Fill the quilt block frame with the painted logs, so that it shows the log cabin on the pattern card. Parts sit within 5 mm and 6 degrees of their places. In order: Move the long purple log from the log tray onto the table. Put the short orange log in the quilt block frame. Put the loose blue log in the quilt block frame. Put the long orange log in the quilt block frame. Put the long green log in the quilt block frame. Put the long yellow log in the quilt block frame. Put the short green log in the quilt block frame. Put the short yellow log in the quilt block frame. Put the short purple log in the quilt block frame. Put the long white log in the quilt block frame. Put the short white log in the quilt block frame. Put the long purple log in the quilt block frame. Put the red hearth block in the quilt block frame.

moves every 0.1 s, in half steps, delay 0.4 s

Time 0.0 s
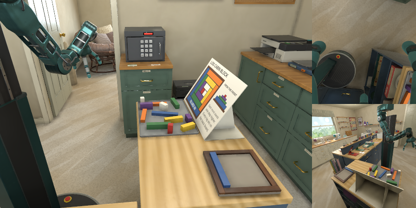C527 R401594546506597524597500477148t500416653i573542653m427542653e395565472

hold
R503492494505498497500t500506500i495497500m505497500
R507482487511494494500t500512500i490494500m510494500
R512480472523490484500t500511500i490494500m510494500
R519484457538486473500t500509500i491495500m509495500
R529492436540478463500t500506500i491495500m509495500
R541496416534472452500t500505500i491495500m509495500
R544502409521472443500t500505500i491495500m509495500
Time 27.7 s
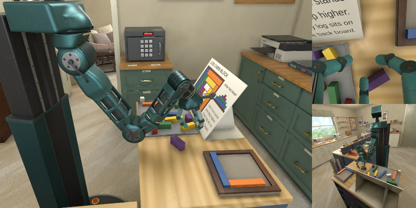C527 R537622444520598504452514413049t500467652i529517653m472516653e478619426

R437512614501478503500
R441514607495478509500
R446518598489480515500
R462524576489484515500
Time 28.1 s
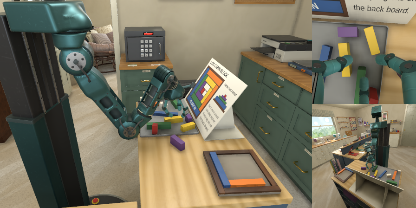C527 R523623469521597508468515406049t500467652i529517653m472516653e470623437

R477526547493490510500
R488520524496496507500
hold
hold
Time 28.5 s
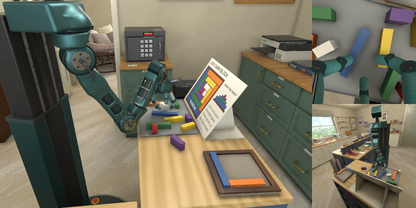C527 R510626492513599505482507402049t500467652i529517653m472516653e466623448

hold
R500502500
R498508499
R497516497
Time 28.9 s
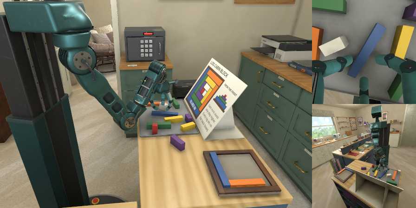C527 R508630496508600502485503401049t500467652i529517653m472516653e465622452

R499526497
R501532498503500499500t500502500i497498500m503498500
R501530498t500504500i495497500m505497500
R499526497t500504500
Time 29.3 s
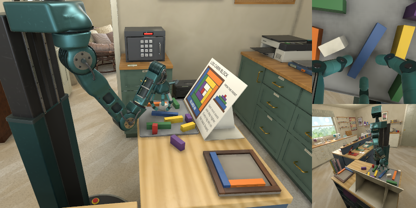C527 R508631496508600502485504401049t500467652i529517653m472516653e464623452

R500518500t500504500i495497500m505497500
R500512500t500504500i495497500m505497500
R500506500t500504500i495497500m505497500
Rt500504500i495497500m505497500
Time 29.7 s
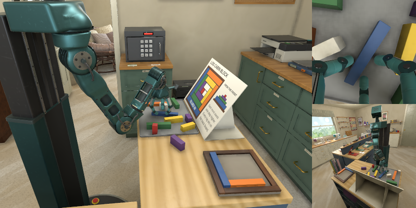C527 R508637496509600503485505401043t500470652i526515653m475514653e460625449

Rt500499500i495497500m505497500
Ri499500500m506497500
Rm506496499
Rt500502500i497498499m502499499
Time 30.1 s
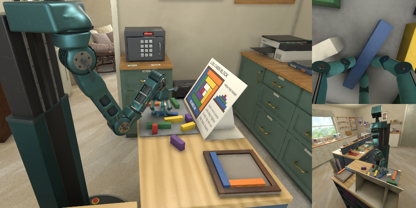C527 R508640496509600503485505401032t500474652i520512653m480512653e459626448

Rt500507498i493496497m505497497
Rm504498497
Ri495497498m504497498
Rt500505498i497498499m503498498
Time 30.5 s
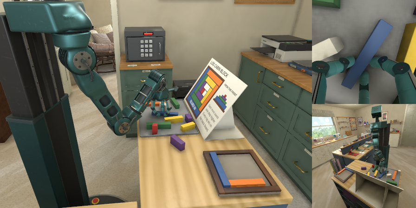C527 R508640496509600503485505401029t500472653i519511653m484509653e459626447

R500496500m503498499
R500478500i498498499m502497499
R501460496501498498500i498497499m502497499
R512452474504496489500i498497499m502497499
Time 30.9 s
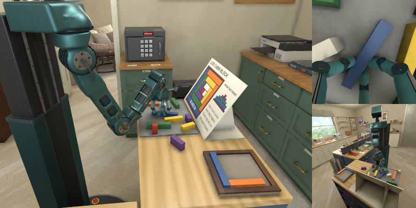C527 R508640496509600503485505401025t500473653i515509652m485509652e459626447

R525452445507496477500i498497499m502497499
R536452417508496467500i498497499m502497499
R545452397504498461500i498497499m501497499
R551458390497504463500i498497499m501496499
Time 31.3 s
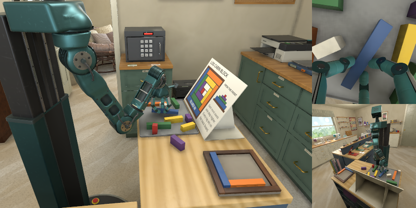C527 R508634495510599504486506401025t500472653i515509652m485509652e461625449

R557466390489508467500i498496499m501496499
R562476389483514474500i498496499m501496499
R566482389479518479500i498496499m501496499
R568488389475518486500t500506498i499496498m501497499
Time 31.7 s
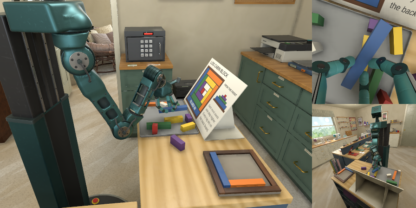C527 R518623476535593509491513401025t500472653i515509652m485509652e461626441

R572494390473518492500i499496498m501497499
R579502395473514498500i499496498m501497499
R583510400475510507500i499496499m501496499
R592518407479502514500i499496499m501496499
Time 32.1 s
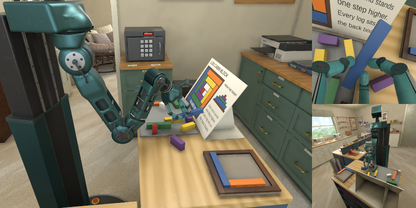C527 R532618451552585494482504402025t500472653i515509652m485509652e464626434

R597524417483494522500i499496499m501496499
R594530435490486526500i499496499m501496499
R588532454499480529500i499496499m501496499
R571528466510478528500i499496499m501496499
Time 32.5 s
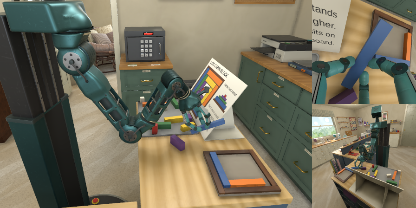C527 R549619428549583473474485405025t500472653i515509652m485509652e474621428

R554522475518478529500i499496499m501496499
R539520481525480529500i499496499m501496499
R521514481530484526500i499496499m501496499
R504510480532488525500i499496499m501496499
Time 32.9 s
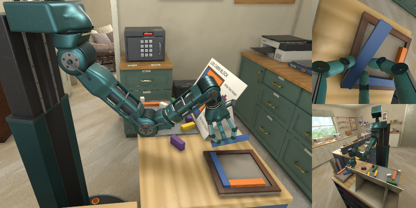C527 R569626415535590474489477403025t500472653i515509652m485509652e491609421

R491508482526494518500i499496499m501496499
R485508487517498512500i499496499m501496499
R489506495508500507500i499496499m501496499
Ri499496499m501496499
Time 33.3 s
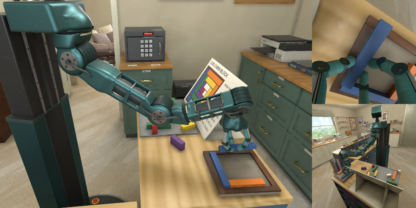C527 R575630411516599496505495400025t500472653i516509652m485509652e503591412

Ri499496499m501496499
Ri499496499m501496499
Ri499496499m501496499
R503502499i499496499m501496499
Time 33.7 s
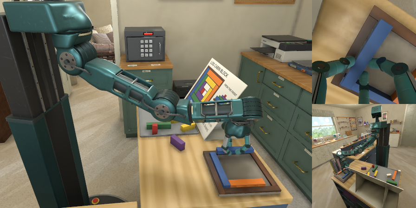C527 R573631409508599507507507400025t500472653i516509652m485509652e506582406

R503506499498500499500i499496499m501496499
R503510499i499496499m501496499
R500516500i499496499m501496499
R498514499i499496499m501496499
R496510501i499496499m501496499
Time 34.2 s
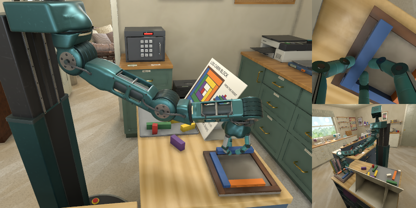C527 R573632409508599507507507400025t500472653i516509652m485509652e507581406

R498508499i499496499m501496499
R500508500i499496499m501496499
R499510502i499496499m501496499
R499514504t500504498i499497499m501498499
